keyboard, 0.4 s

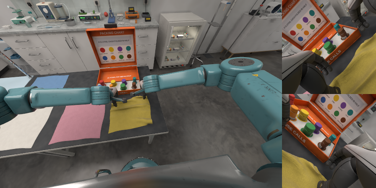R 15 477 374, 0 100 0, -14 0 99, 44, tips 15 17 124, 21 76 125, 4 76 125. L -153 480 322, 0 100 0, 14 0 -99, 45, tips 15 -17 124, 22 -77 125, 4 -77 125. Base. Head -8 52. Camera 525, 0 79 62, 100 0 0

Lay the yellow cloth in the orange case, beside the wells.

R> d4 r2 s23 L> a2 r3 s14
